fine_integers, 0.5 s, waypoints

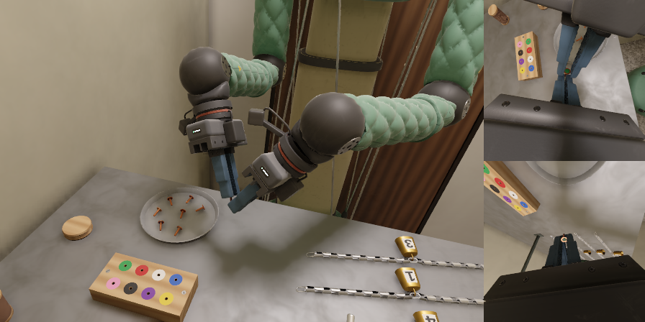R 634 -229 124, 50 35 -79, -85 38 -37, 11. L 649 -210 108, 8 -59 -80, -84 39 -37, 3. Camera 1045 -149 479, -81 -12 -57, -19 98 5
63355,-22886,12361,-14588,20030,-165,1074,64907,-21047,10814,13749,-24093,8577,276

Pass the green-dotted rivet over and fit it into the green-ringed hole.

63315,-22892,12352,-14592,20032,-191,1,64951,-21040,10838,13769,-24076,8587,2676
